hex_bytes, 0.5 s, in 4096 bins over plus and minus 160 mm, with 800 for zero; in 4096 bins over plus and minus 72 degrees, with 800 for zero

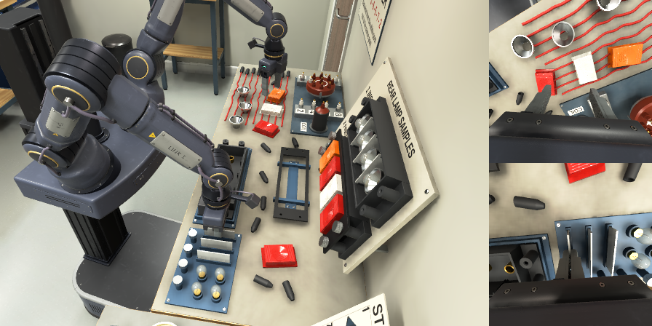R -51 734 546, 0 100 1, -15 0 -99, 1. L 111 640 1115, 0 100 0, 62 0 78, 68. Base. Camera 773, 1 67 74, 100 -2 0

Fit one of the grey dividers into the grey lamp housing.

7EC73C50D800800800FFF800800800800800800622800800800
